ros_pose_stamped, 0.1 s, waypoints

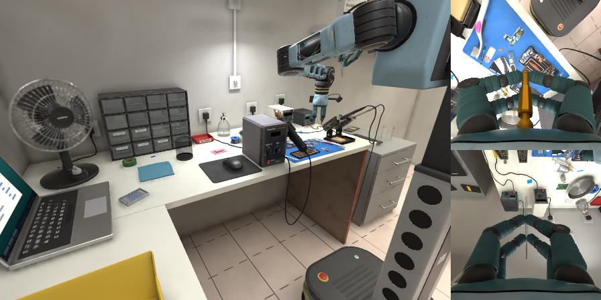R 473 -220 1169, 57 0 -82, 0 100 0, 0, tips 19 -7 130, 19 6 130, -19 9 130, -19 -7 131. L 421 -31 903, -1 1 -100, -67 74 1, 4, tips 19 10 109, 19 -11 109, -19 -6 108, -19 6 108. Base. Camera -331 857 1214, 82 -42 -39, -46 -89 -2
right_pose: {position: {x: 0.4730, y: -0.2196, z: 1.1690}, orientation: {x: -0.001, y: 0.954, z: 0.000, w: 0.300}}
right_gripper: {position: 0.0000}
right_thumb: {thumb_x: 0.0185, thumb_y: -0.0070, thumb_z: 0.1305}
right_index: {index_x: 0.0186, index_y: 0.0062, index_z: 0.1304}
right_middle: {middle_x: -0.0186, middle_y: 0.0086, middle_z: 0.1305}
right_ring: {ring_x: -0.0186, ring_y: -0.0071, ring_z: 0.1306}
left_pose: {position: {x: 0.4206, y: -0.0306, z: 0.9033}, orientation: {x: 0.360, y: -0.933, z: -0.007, w: 0.001}}
left_gripper: {position: 0.0042}
left_thumb: {thumb_x: 0.0186, thumb_y: 0.0096, thumb_z: 0.1089}
left_index: {index_x: 0.0186, index_y: -0.0108, index_z: 0.1091}
left_middle: {middle_x: -0.0186, middle_y: -0.0057, middle_z: 0.1076}
left_ring: {ring_x: -0.0186, ring_y: 0.0055, ring_z: 0.1076}
base: {forward: 0.0000, left: 0.0000, turn_left: 0.000}

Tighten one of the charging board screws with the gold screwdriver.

right_pose: {position: {x: 0.4738, y: -0.2191, z: 1.1688}, orientation: {x: -0.003, y: 0.953, z: 0.001, w: 0.301}}
right_thumb: {thumb_x: 0.0185, thumb_y: -0.0054, thumb_z: 0.1296}
right_index: {index_x: 0.0186, index_y: 0.0027, index_z: 0.1287}
right_middle: {middle_x: -0.0186, middle_y: 0.0045, middle_z: 0.1287}
right_ring: {ring_x: -0.0186, ring_y: -0.0030, ring_z: 0.1288}
left_pose: {position: {x: 0.4195, y: -0.0426, z: 0.8188}, orientation: {x: 0.361, y: -0.932, z: 0.008, w: -0.002}}
left_gripper: {position: 0.0000}
left_thumb: {thumb_x: 0.0186, thumb_y: 0.0038, thumb_z: 0.1050}
left_index: {index_x: 0.0206, index_y: -0.0028, index_z: 0.1031}
left_middle: {middle_x: -0.0186, middle_y: -0.0010, middle_z: 0.1037}
left_ring: {ring_x: -0.0186, ring_y: 0.0013, ring_z: 0.1034}
base: {forward: -0.0003, left: -0.0004, turn_left: -0.001}
